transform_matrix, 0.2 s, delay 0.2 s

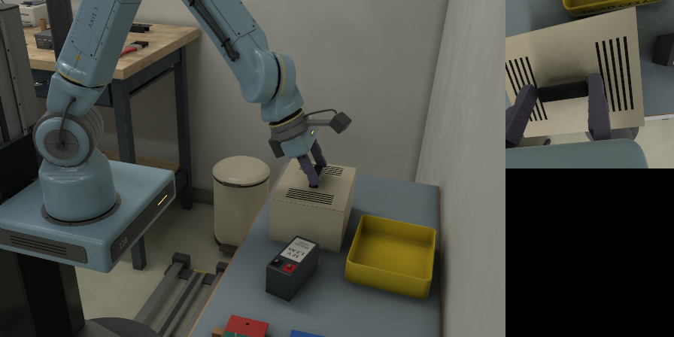R 565 -13 113, 47 0 -88, 1 -100 0, 58. Camera 693 -795 544, -26 84 -47, 95 30 1
matrix: 0.883 0.006 0.470 0.565 0.006 -1.000 0.001 -0.013 0.470 0.002 -0.883 0.113; gripper: 0.058

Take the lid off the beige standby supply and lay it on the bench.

matrix: 0.882 0.005 0.471 0.565 0.005 -1.000 0.002 -0.009 0.471 0.001 -0.882 0.106
